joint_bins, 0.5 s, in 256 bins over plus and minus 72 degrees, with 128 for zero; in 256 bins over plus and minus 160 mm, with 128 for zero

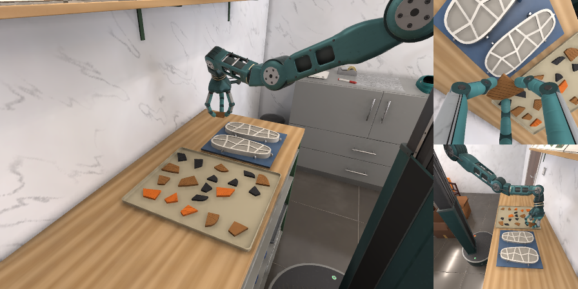R joints 38 53 45 -31 -78 -128, 502 -401 179, -7 6 -100, 1 100 6, 41, tips 0 -27 152, 24 14 152, -28 16 152. Torso joints 776. Base. Camera 416 602 622, 9 -85 -51, -99 -11 1

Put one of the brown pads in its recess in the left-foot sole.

128 128 127 128 129 129 45 128 128 128 128 128 128 128 128 128 90 128 128 128
